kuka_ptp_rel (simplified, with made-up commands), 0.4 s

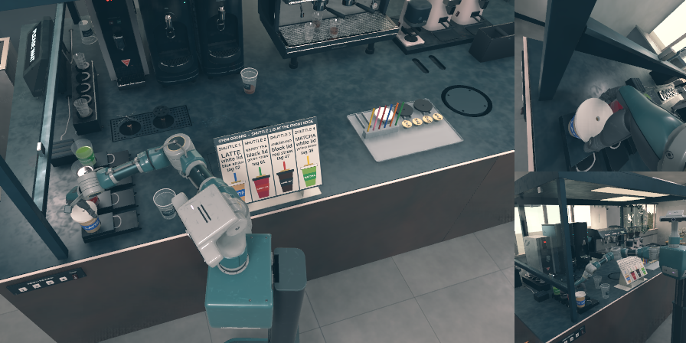R joints 85 59 -97 79 58 -55 60, 653 -392 157, -1 1 -100, 90 -44 -1, 86, tips 14 -4 125, 23 96 126, 6 96 126, -10 43 56, -22 42 51. Torso joints 844. Base. Camera -17 483 1438, 1 -64 -77, -100 -1 0

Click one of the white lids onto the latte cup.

PTP_REL {A1 -1.42, A2 -0.93, A3 -0.05, A4 -1.78, A5 -0.24, A6 1.49, A7 0.02}
GRIP(70.7)
SET_thumb({thumb_x 0.4, thumb_y 3.2, thumb_z -1.4})
